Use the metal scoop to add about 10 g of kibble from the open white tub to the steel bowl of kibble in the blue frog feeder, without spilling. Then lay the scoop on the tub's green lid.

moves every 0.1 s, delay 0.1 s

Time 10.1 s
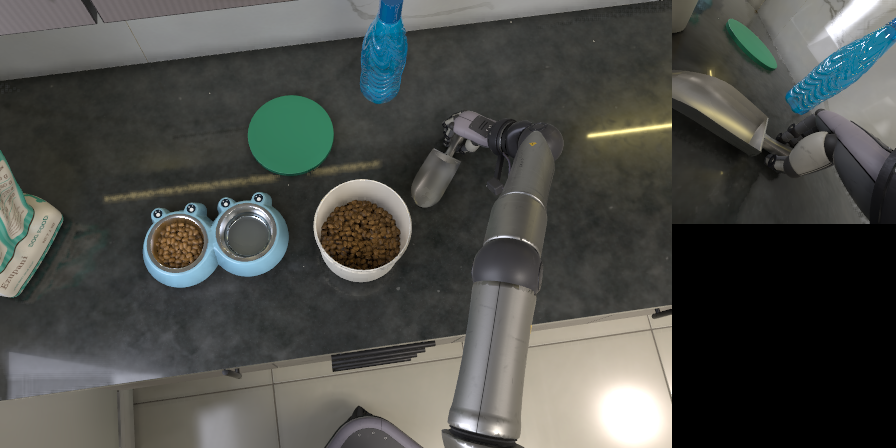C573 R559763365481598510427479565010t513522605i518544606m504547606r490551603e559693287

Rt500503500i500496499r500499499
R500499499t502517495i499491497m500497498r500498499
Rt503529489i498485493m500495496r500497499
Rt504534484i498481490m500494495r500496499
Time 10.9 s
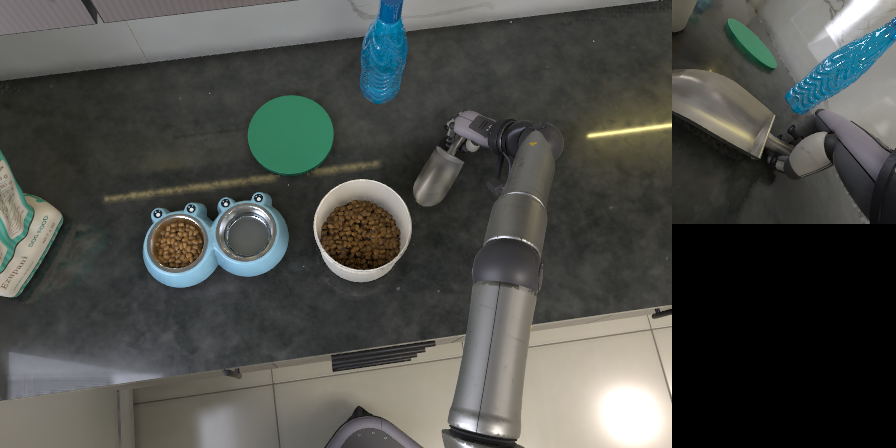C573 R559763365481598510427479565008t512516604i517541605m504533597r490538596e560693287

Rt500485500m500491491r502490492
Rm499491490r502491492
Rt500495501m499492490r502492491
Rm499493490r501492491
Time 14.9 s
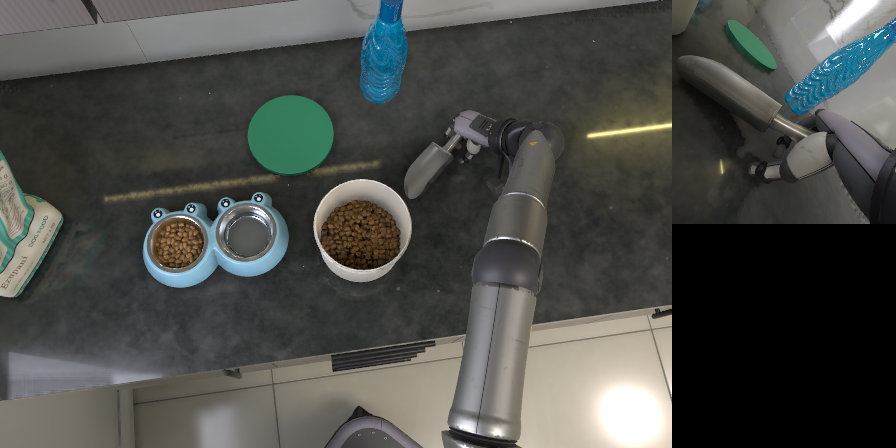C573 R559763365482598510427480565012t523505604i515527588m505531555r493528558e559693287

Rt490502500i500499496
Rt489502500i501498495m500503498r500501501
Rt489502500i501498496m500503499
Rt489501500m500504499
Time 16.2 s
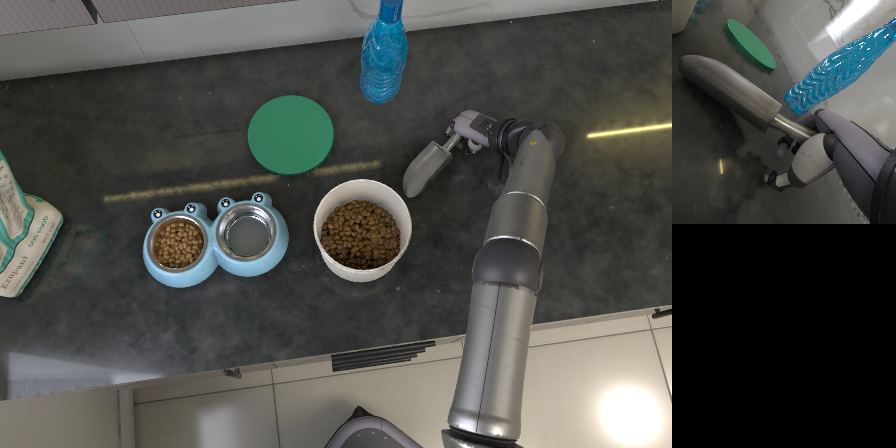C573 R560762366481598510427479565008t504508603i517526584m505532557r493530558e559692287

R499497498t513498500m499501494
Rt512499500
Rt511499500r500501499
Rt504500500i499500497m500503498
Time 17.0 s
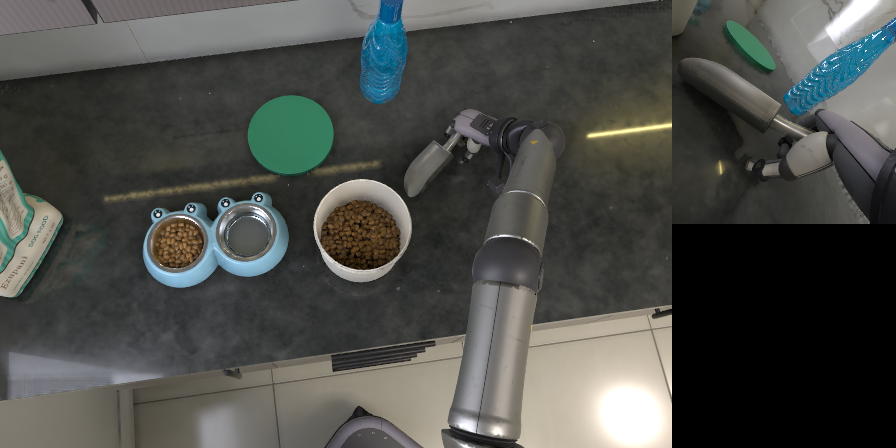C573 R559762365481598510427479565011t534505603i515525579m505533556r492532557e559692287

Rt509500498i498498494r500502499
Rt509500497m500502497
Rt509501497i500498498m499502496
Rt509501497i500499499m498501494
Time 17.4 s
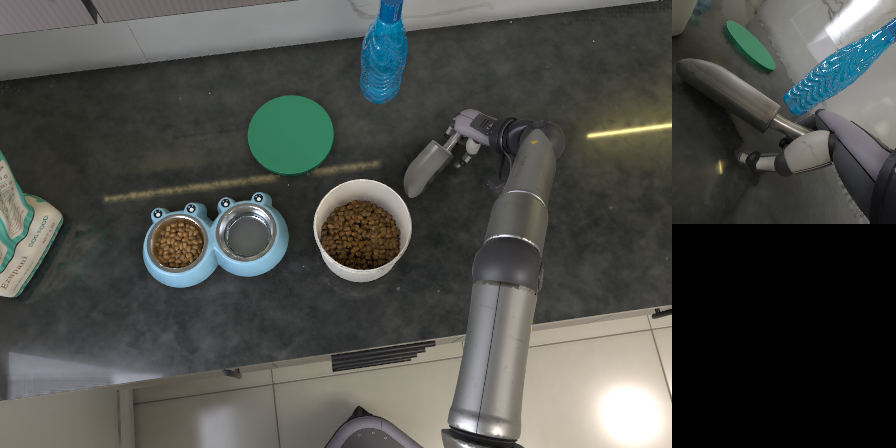C573 R559762365481598510427479565011t544505600i514525575m505532556r492534556e559692287

hold
Rt506501498m500502498
Ri499499498m502504499
Ri499499497m503504500
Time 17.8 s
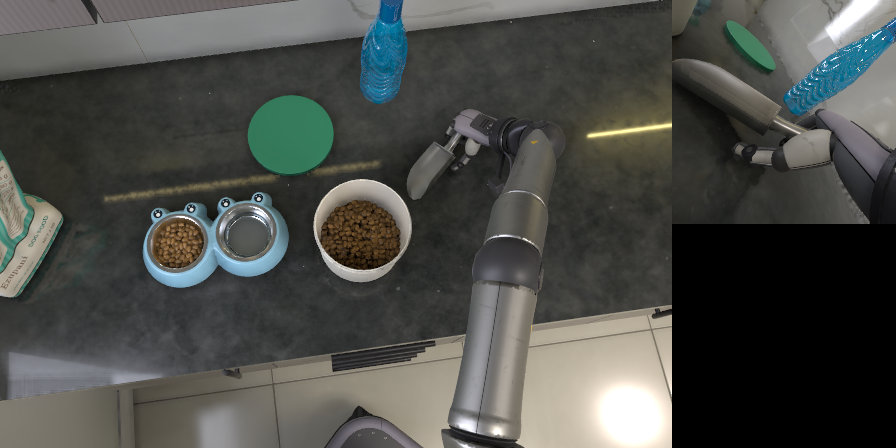C573 R559762365481598510427479565009t553506598i514524574m504531555r492534556e559692287

Ri499499496
Rt496497501i502501497r500501500
Rt492511503r499502499
Rt491523504i503501498m499503499
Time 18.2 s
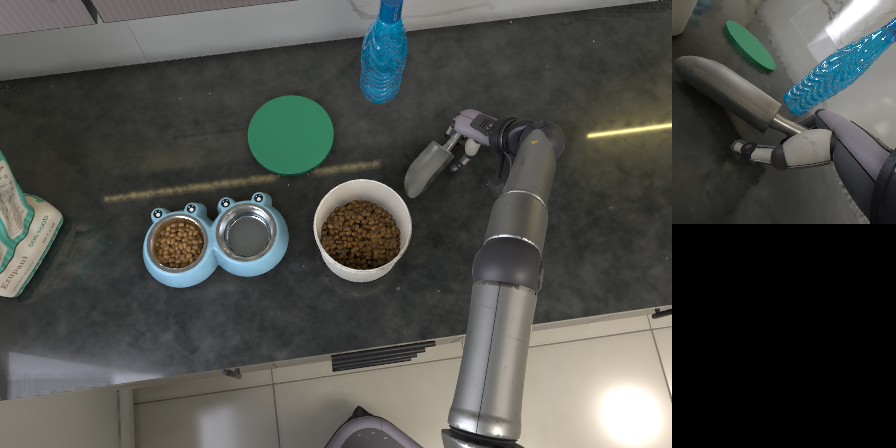C573 R559762365481598510427479565011t552505598i514525572m506532556r492534556e559692287

Rt492527501i503501497m497503498
Rt494529495i503500495m497502496
Rt494529491i502499494m497502495
Rt494526489m498501495
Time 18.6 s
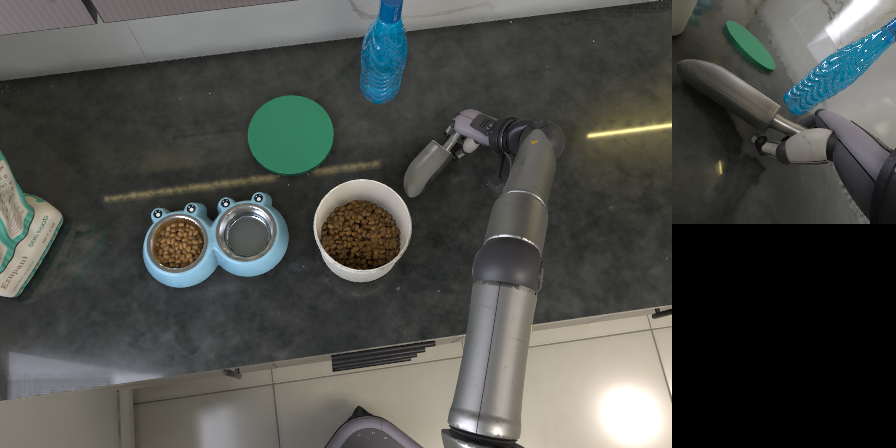C573 R559762365481598510427479565000t543535598i518527568m503533556r491535555e559692287

Rt494525487m500501495
Rt492522486m503502496
Rt492520486i501499498
hold
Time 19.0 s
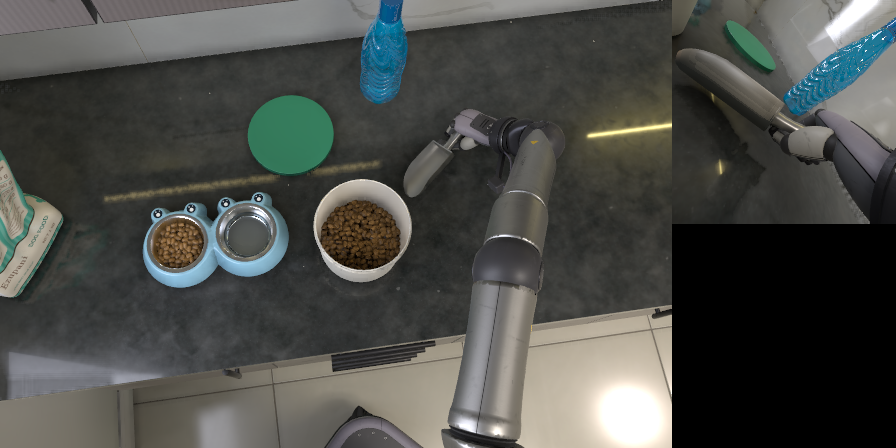C573 R559762365481598510427479565000t536560587i518527567m504532553r491535555e559692287

Rt502499498m500502501
Rt504490504m499504501
Rt502490504m499505501
Rt501490504m499505501
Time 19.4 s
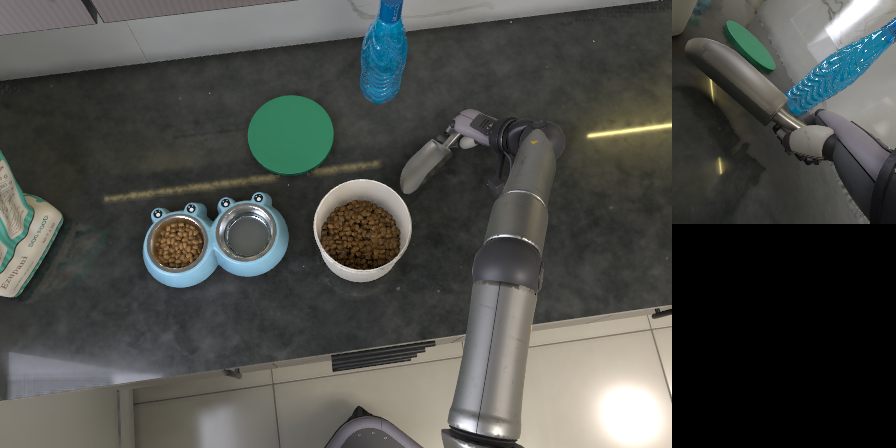C573 R559762365481598510427479565000t537558587i519527567m504533555r491535555e559692287

Rt500495501
R499498498t499504496m500503498
hold
hold
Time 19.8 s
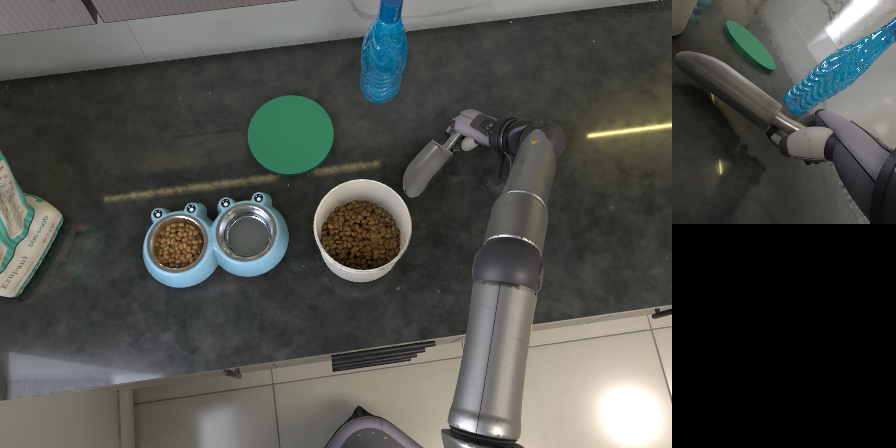C573 R559762365481598510427479565000t537556586i519527567m504534556r491536555e559691287

hold
R499489498t499505497m501500498e503493500
R499478498t497507494m502501496
R499462498t496507494m503501494
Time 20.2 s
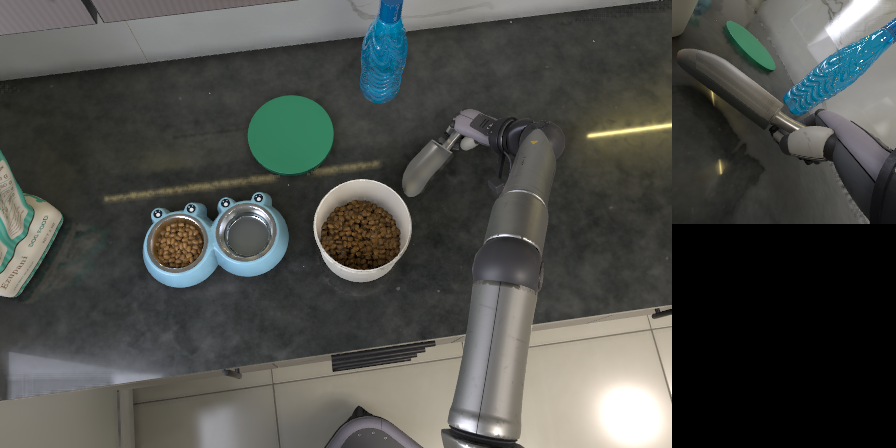C573 R559759365481598510427479565000t536559584i519527567m504533555r491535555e559689287

R499451498
R499444498500499500500t497504496
R499442497501499500500t499502498m499503498
R498441496502499500500
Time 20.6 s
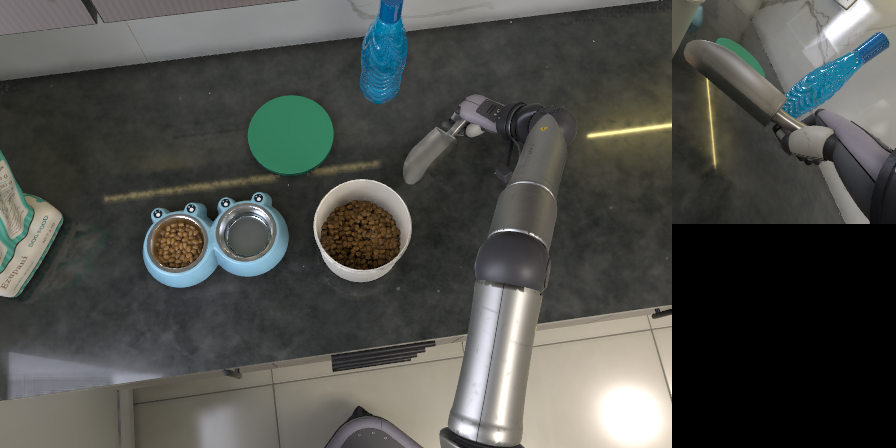C573 R559743365481598511427479564000t534562581i519527567m507532552r491535555e557677285

R496440495504498499500
R493439493506497498500e491463486
R489439491509495496500e489460482
R486442487513494495500
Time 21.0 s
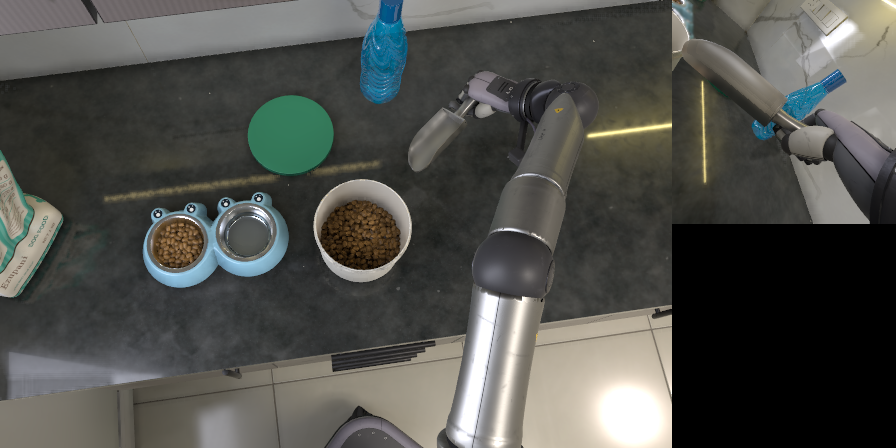C573 R558722364483597516424476561000t534562581i519527567m505532553r491535555e553663280

R483446484516492494500
R481455483517492494500
R479464482518491493500
R479473483518491493500
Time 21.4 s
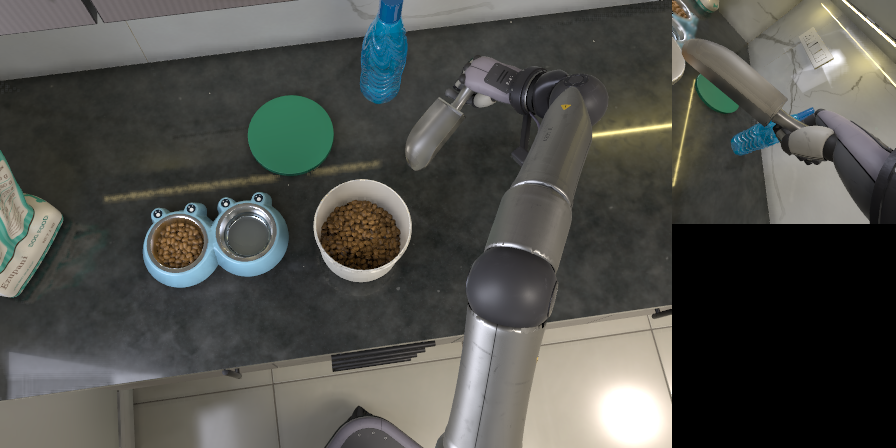C573 R552704359487593533417471549000t534562581i519527567m505532553r491535555e546648270

R479477482519491493500e484476476
R479480482519491493500e480481478
R479481482518491493500e476486480
R479484482518491493500e476489483
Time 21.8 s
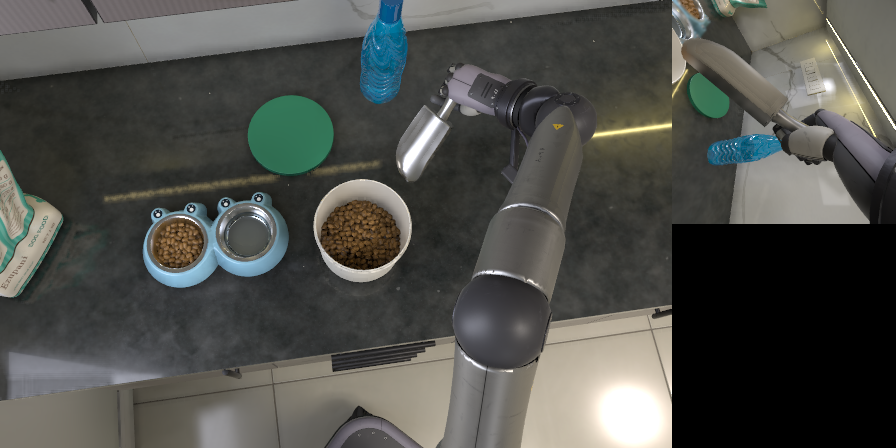C573 R544695353491583556409470530000t534562581i519527567m505532553r491535555e539640262

R479487483518491493500e480490482
R479490482519490493500e485490482
R479492482519490493500e484493484
R480494482519491493500e480496487
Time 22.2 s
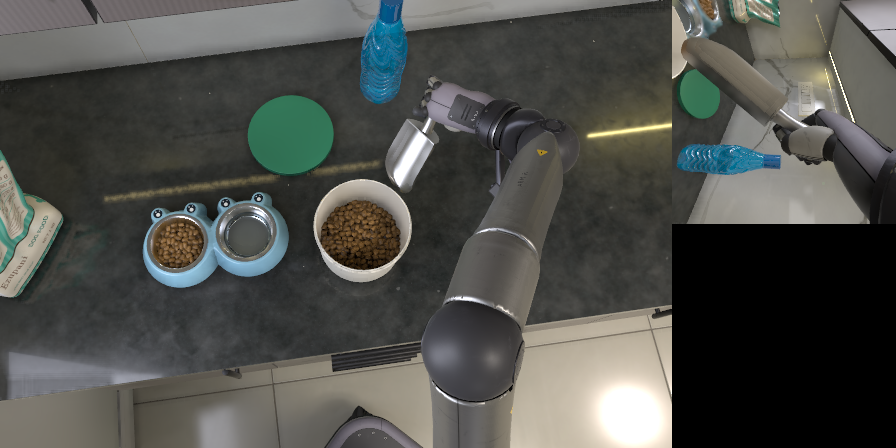C573 R537691349490570571405472514000t534562581i519527567m505532553r491535555e532637255

R479497483519491493500e481498488
R479500483518491493500
R480502484517491494500
R484503486514493495500
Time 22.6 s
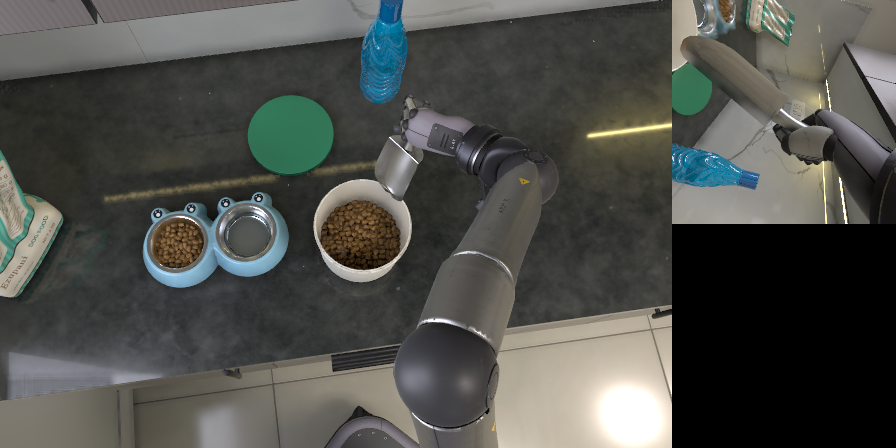C573 R529690343487551585402481496000t534562581i519527567m505532553r491535556e526636251

R488502489511495496500
R493501493506497497500
hold
hold
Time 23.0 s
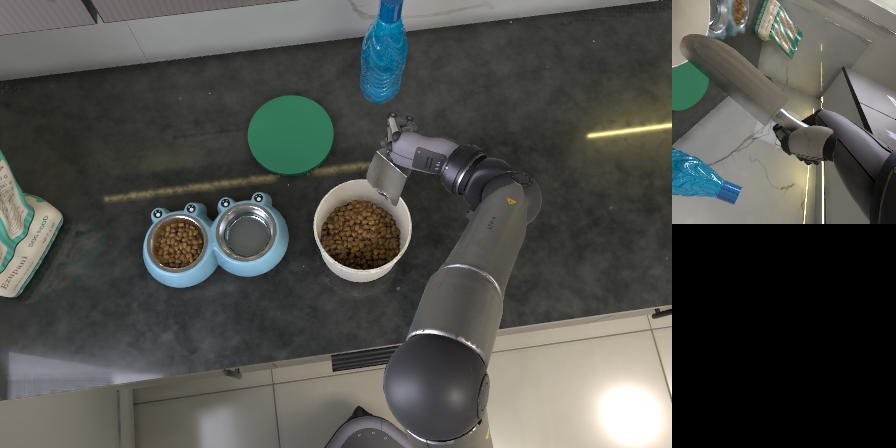C573 R526690340484543589402485490000t534562581i519527567m505532553r491535556e525636249

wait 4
R499500499
hold
hold
R500499499
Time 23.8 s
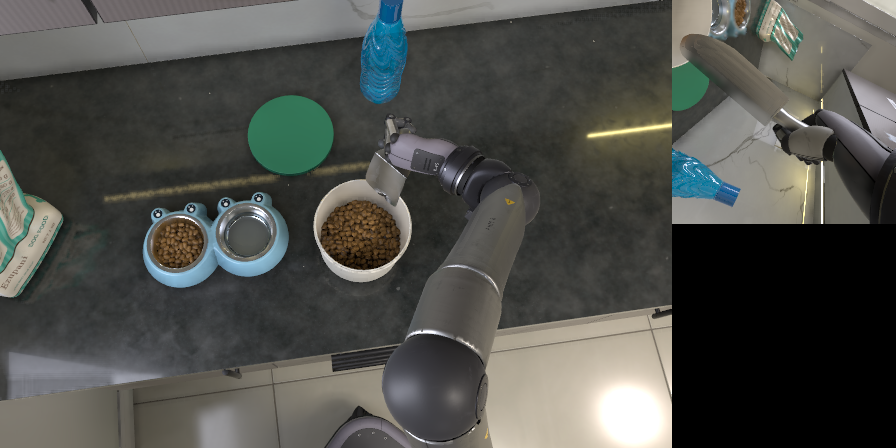C573 R526691341484543589402485490000t534562581i519527567m505532553r491535556e525636250

hold
hold
R499509498502499500500
R497521498503497499500
R496538497505496498500
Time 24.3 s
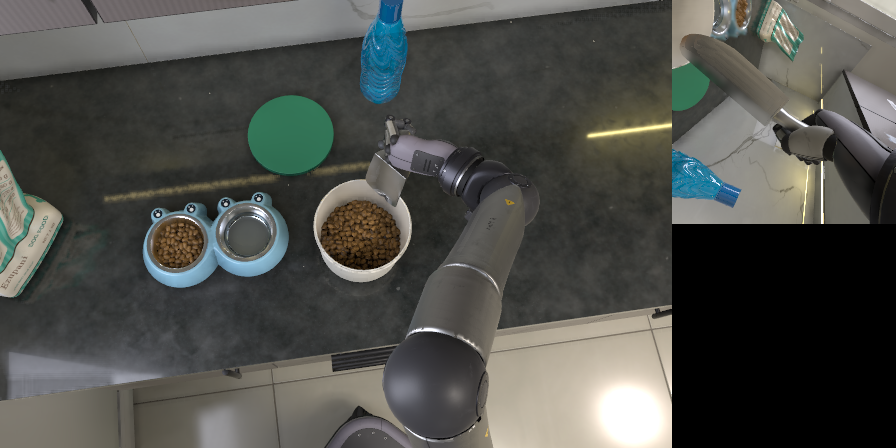C573 R525694340483541589402486488000t534562581i519527567m505532553r491535556e525637251

R494550497507495497500
R493558497508494496500
R493559496508494495500
R492556493507495496500
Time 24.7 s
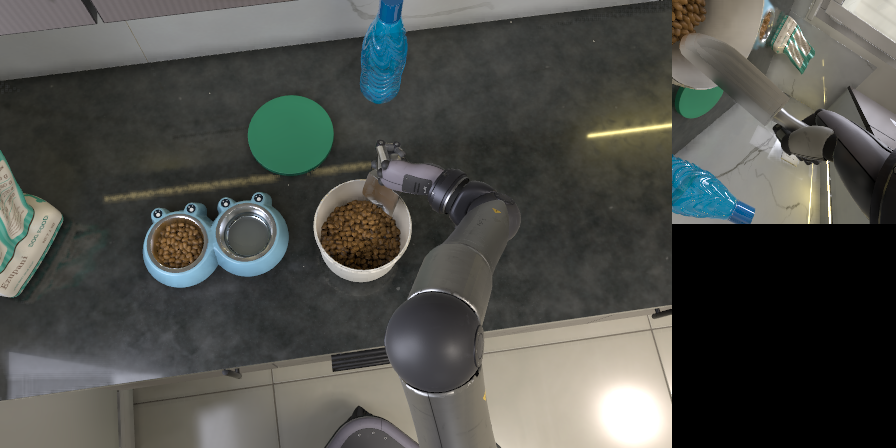C573 R523713340479534592402492480000t534562581i519527567m505532553r491535556e527644263

R490551489506496497500
R488538485
R487525482500498500500
R486512480497499502500
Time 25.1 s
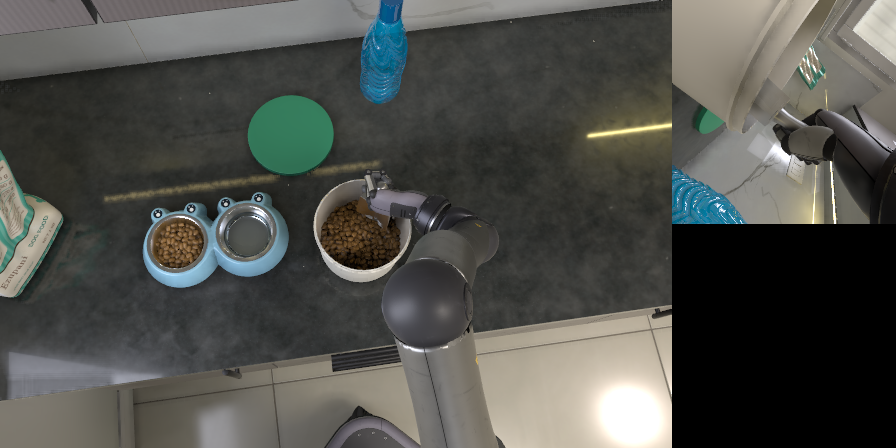C573 R518729335476530592403495476000t534562581i519527567m505532553r491535555e526652270

R487506481495500503500t502499502i501499497m499503501
R491502488492500506500i501499496m499504501
R497501496489500508500m499505502
R504500505485500511500t500501499i501499496
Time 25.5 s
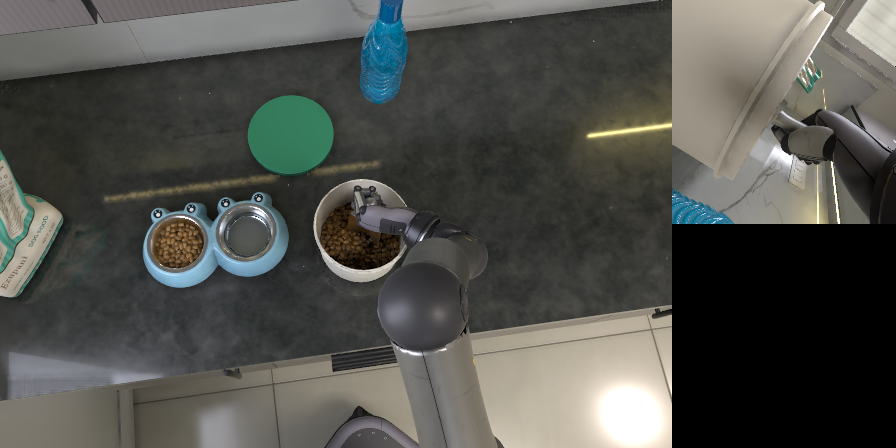C573 R516730331473538589404485477000t536560583i519527566m504534556r491536555e526651270

R509500511483500513500t498500498m500504499
R512501514482500514500t499499499m501503497
R512502515482500514500
R512502515482500513500t501501501m501500496
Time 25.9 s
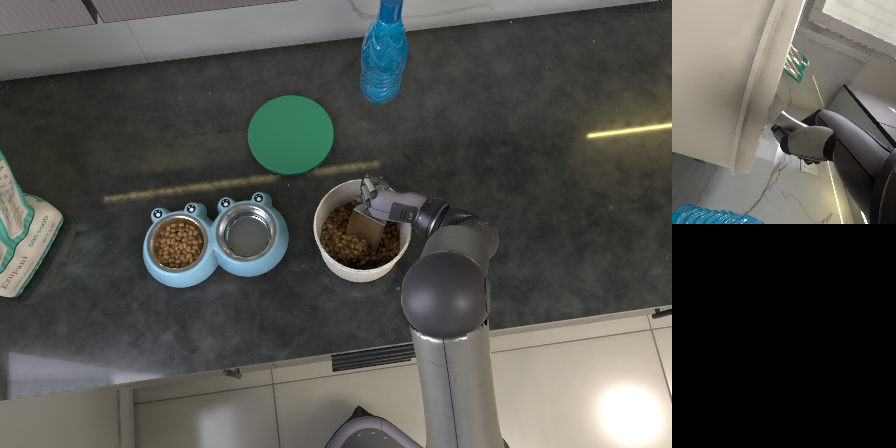C573 R519731336467550580407467482000t535560582i519527566m504534555r491536555e533653273

R511502514482500513500m501501495
R511498514482500513500m501501494
R511492513482500514500t500501501
R508483510482500514500i501499496
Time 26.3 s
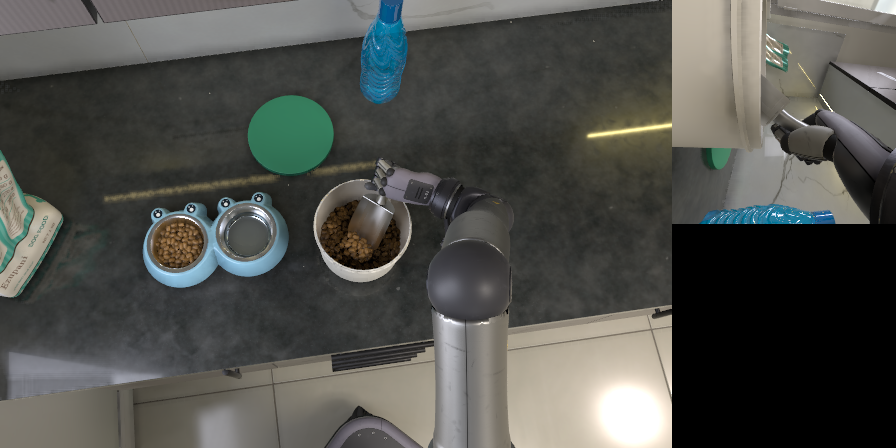C573 R523732341457560568414449491000t537560584i520527566m505532553r491535555e540657277

R505476506482500514500m499503498
R502474502482500513500
R501476500482500513500
R501484501482500513500
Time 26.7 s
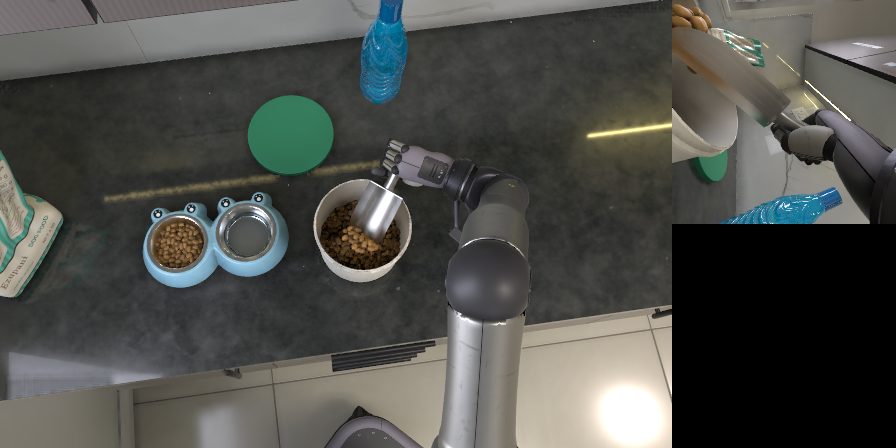C573 R524724342447565554424435504000t537560584i520527566m504532553r491535555e544655276

R503491503482500514500
R503498503482500514500
R503501503482500514500
R502502502482500513500
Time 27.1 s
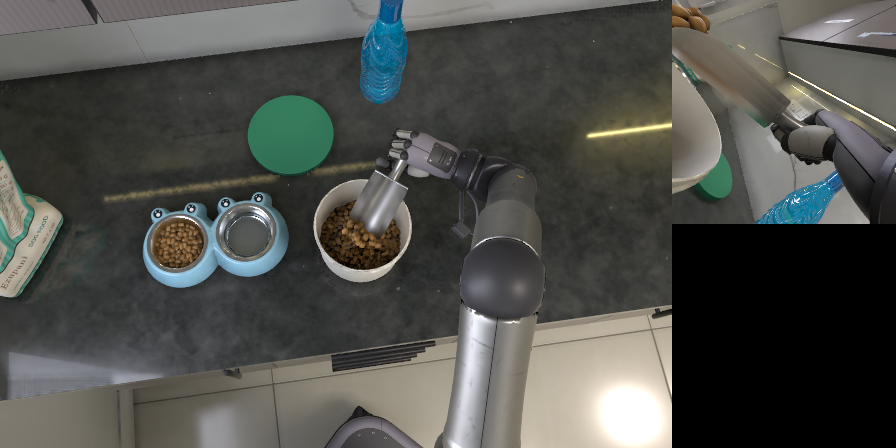C573 R525722343435566539436425520000t537560585i520527566m504532553r491535555e549658277

R501503501482500513500
R500505499482500514500
R499506498482500514500
R498505497482500514500
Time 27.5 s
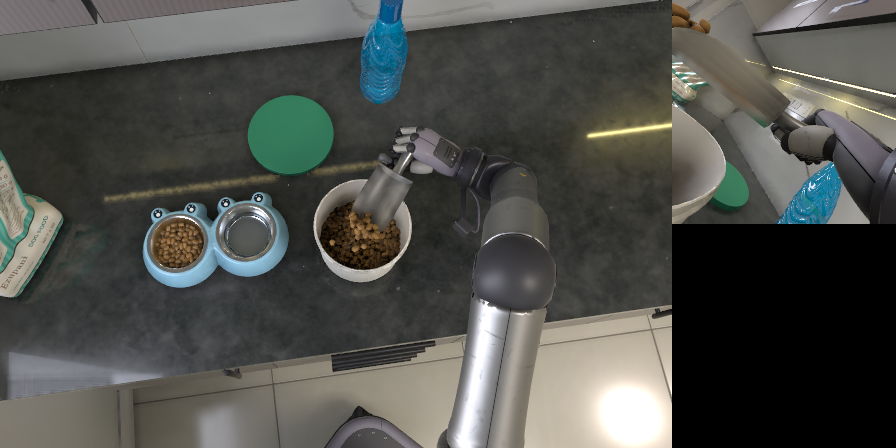C573 R525724343424561524449422537000t537560585i520527566m504532553r491535555e553662280

R497505496482500513500
R496505494482500513500e513510503
R495504493482500513500
R494503492482500513500
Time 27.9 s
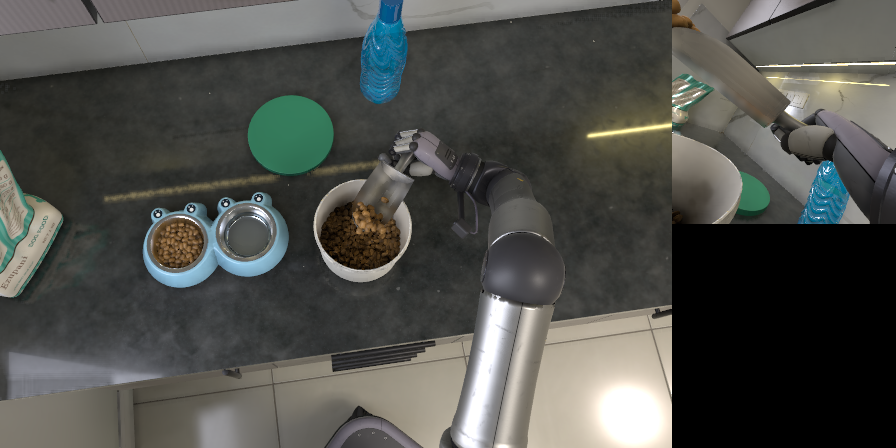C573 R523726341415551512462425554000t537560585i520527566m504532553r491535555e557665281

R494503491483500513500
R494502491486500510500
R495501492490500508500
R497499495494500504500
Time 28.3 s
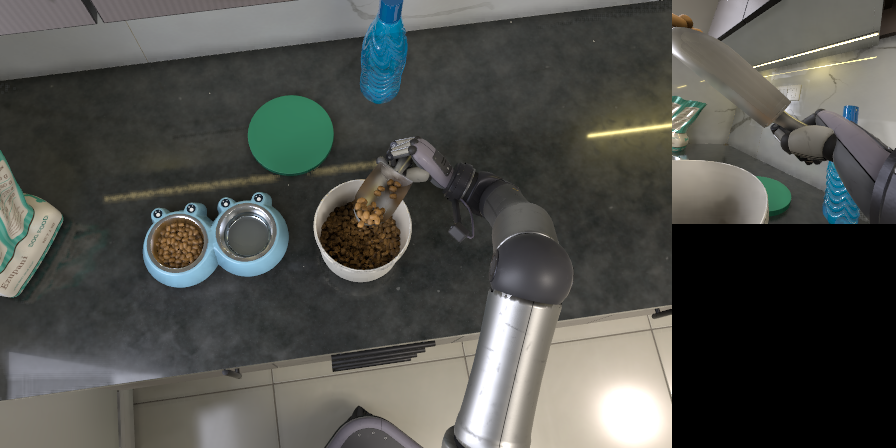C573 R521727338409541503472431567000t537560585i520527566m504532553r491535555e559667281

hold
hold
hold
hold
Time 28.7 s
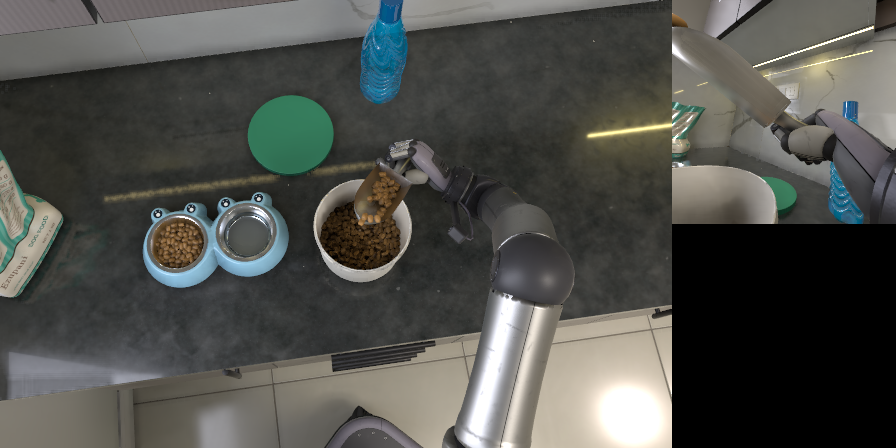C573 R521727338408539503473433569000t537560585i520527566m504532553r491535555e559667281

hold
hold
hold
hold
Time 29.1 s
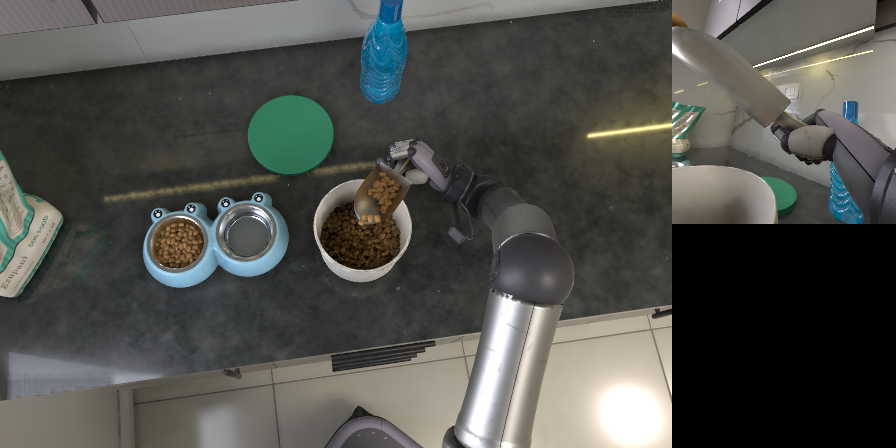C573 R521727338408539503473433569000t537560585i520527566m504532553r491535555e559667281

R491500503501499499500
R480500508503499498500
R466501515504499495500
R454501520506498493500
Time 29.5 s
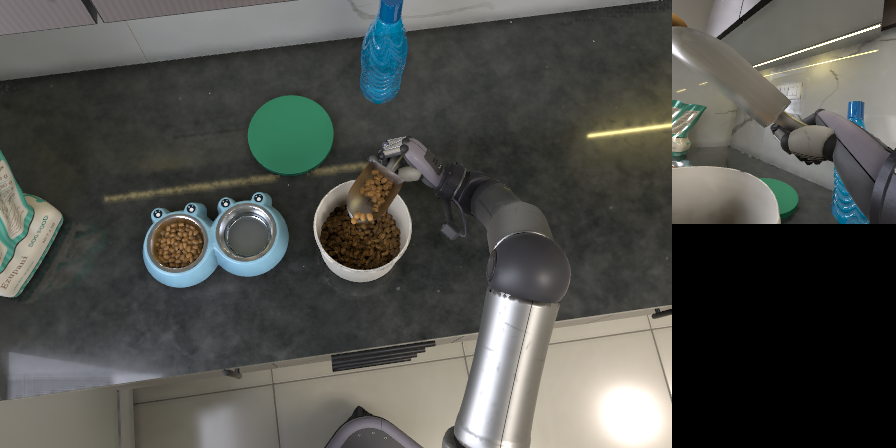C573 R515727341409541503471431567000t537560585i520527566m504532553r491535555e557668282

R446500522507498492500
R442498522507498492500
R440495520508498492500
R439493518508499492500
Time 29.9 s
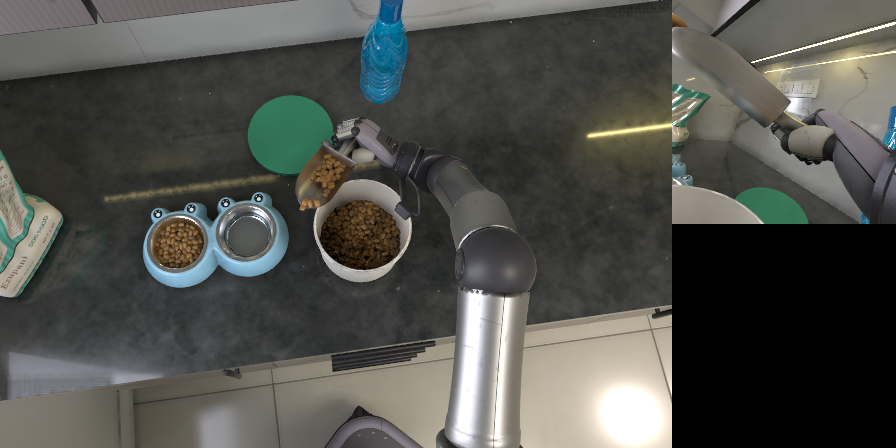C573 R495727349413550504462429559000t537560585i520527566m504532553r491535555e547671284

R438494514508499493500
R437495512507499493500
R437499509507499493500
R437502507507499492500
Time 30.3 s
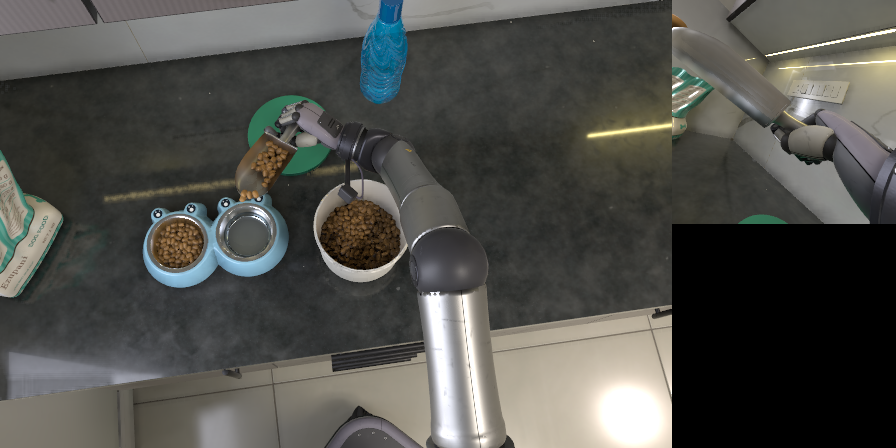C573 R473726354418557507454428552000t537560585i520527566m504532553r491535555e533674284

R438507505509499491500
R442510504511499491500
R455513503514500490500
R471513503517500490500
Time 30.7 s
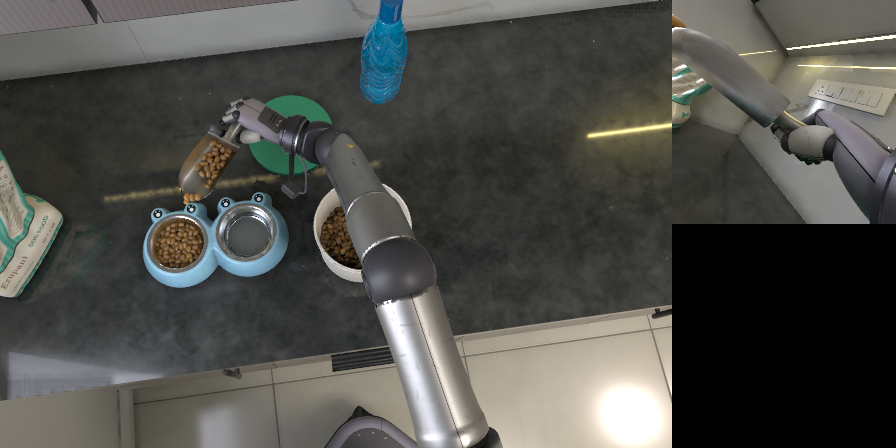C573 R451731357426566515444428540000t537560585i520527566m504532553r491535555e520683283

R487512503518500489500
R496510502518500490500
R500508500515500492500
R500506499511500494500
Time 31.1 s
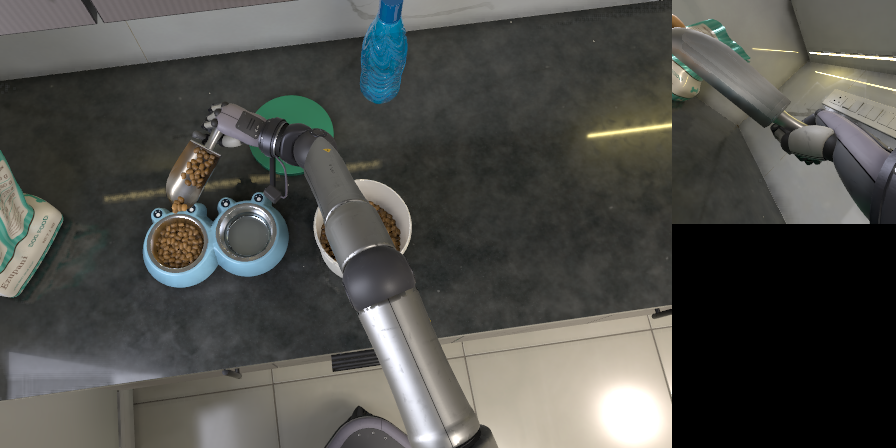C573 R449735358433569528436428526000t537560585i520527566m504532553r491535555e517686282

R500502499506501496500
hold
R501498498
R501499498500500500500
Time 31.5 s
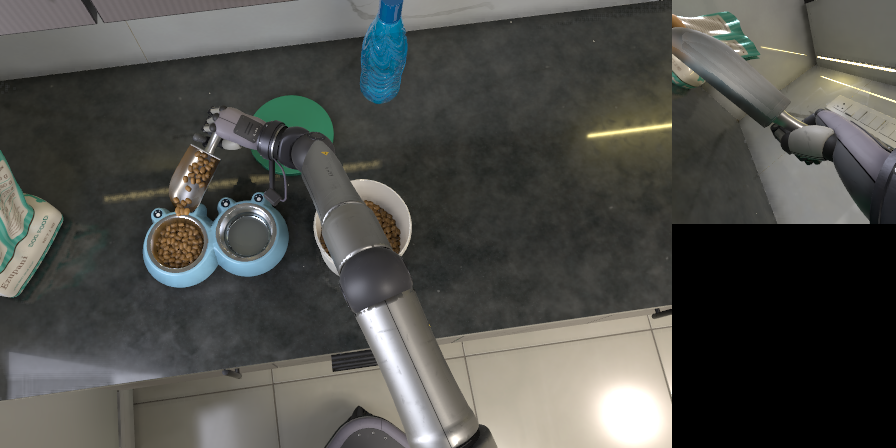C573 R450736359436570532434429523000t537560585i520527566m504532553r491535555e516685282

hold
hold
hold
hold
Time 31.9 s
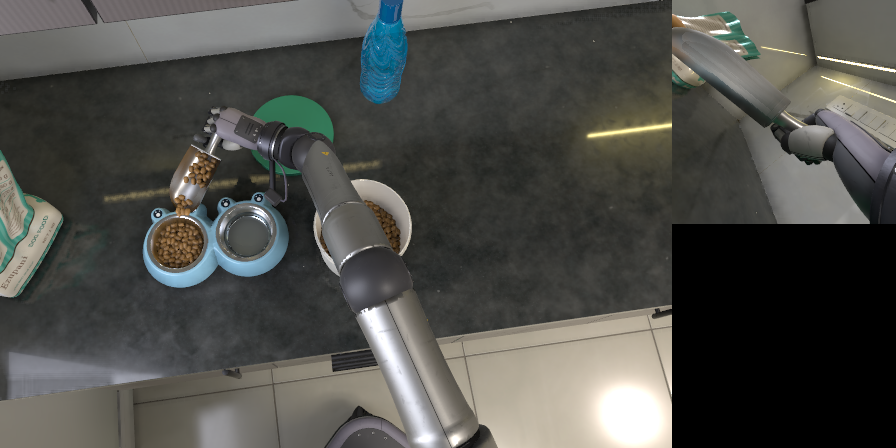C573 R450736359436570532434428523000t537560585i520527566m504532553r491535555e516685282

hold
R500501498503500499500
R500504497507499498500
R500508496511499496500
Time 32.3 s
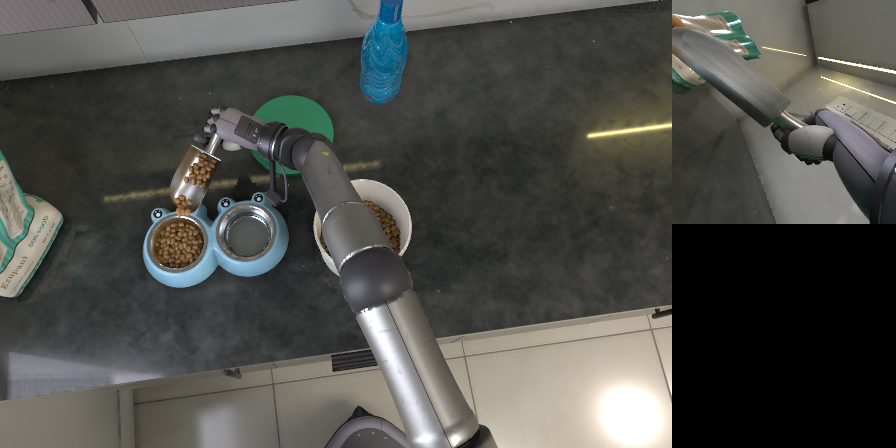C573 R450737359436569534433428520000t537560585i520527566m504532553r491535555e516686282

R500508495514499494500
R499504494514500493500
R498499493513500493500
R497495493512500494500e499488497
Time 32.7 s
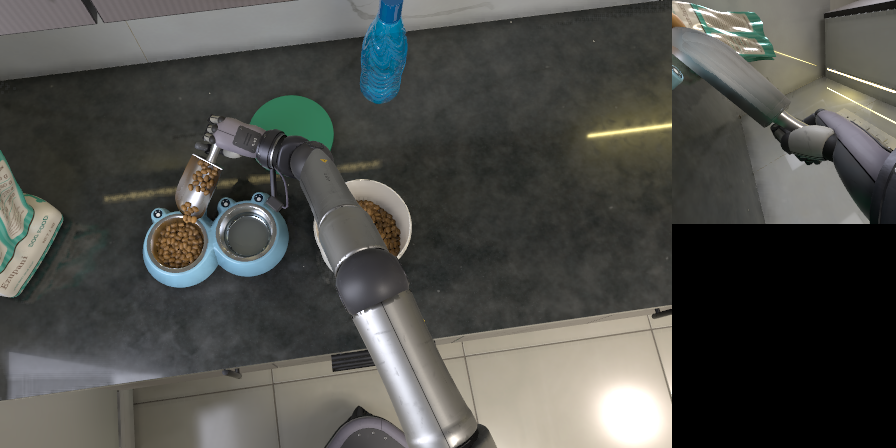C573 R449739358441567545428431508000t537560585i520527566m504532553r491535555e515684281

R497493493511499494500
R496491494510499494500
R495491493510498494500
R494491493509498495500
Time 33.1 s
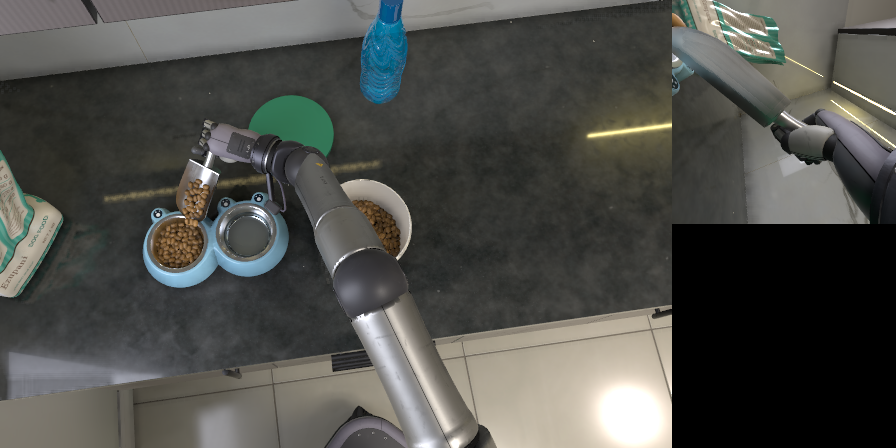C573 R448737356446565553423437498000t537560585i520527566m504532553r491535555e514680280

R494491492509498495500
R494490492509498495500
R494490491509498495500
R493490491510497496500
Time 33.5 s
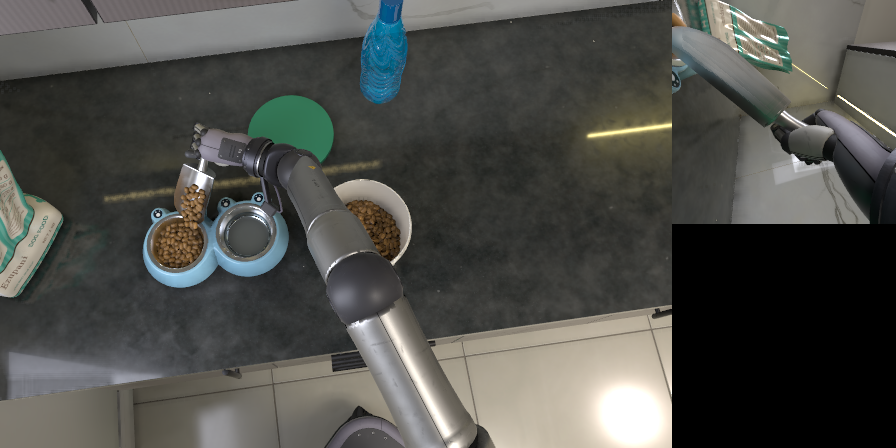C573 R446734354448562559419442489000t537560585i520527566m504532553r491535555e512676277

R492491490510497496500
R492490490510497495500
R491490489510497495500
R491490488511496495500
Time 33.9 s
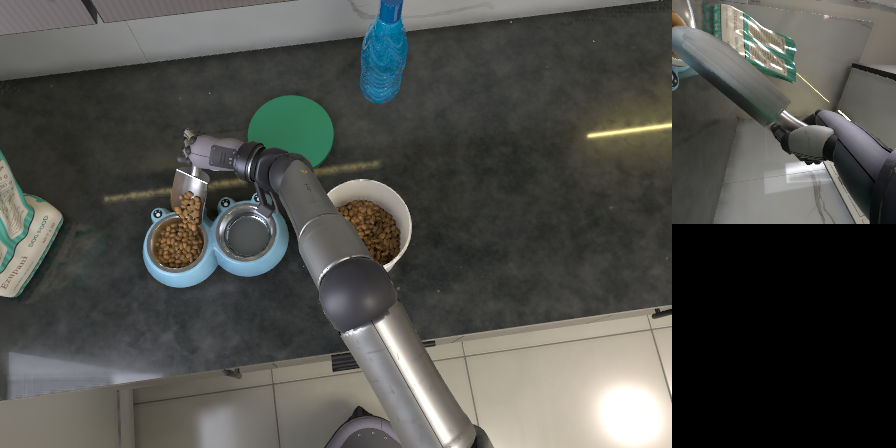C573 R443731351449557565416449479000t537560585i520527566m504532553r491535555e510673275

R491490487512496495500
R490489486512496495500
R490490484513496495500
R490490483513496495500
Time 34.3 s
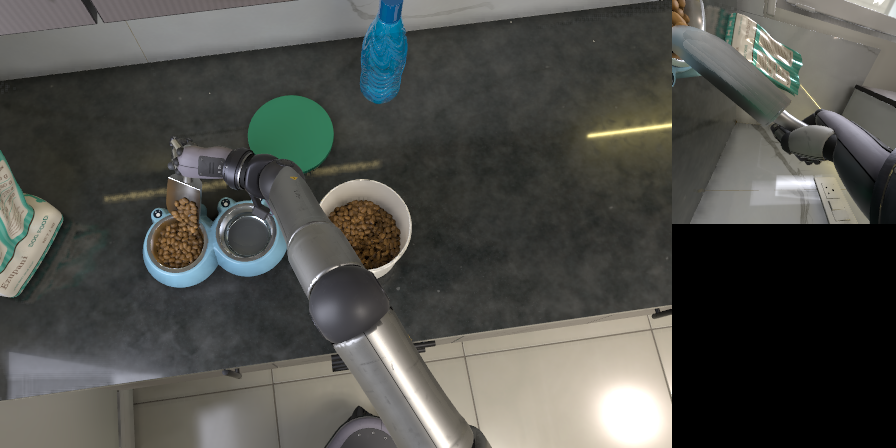C573 R439728347449549571415459467000t537560584i520527566m504532553r491535555e507669272

R490491482514495495500
R490491482514495494500
R489490481515494495500
R489491479516494495500
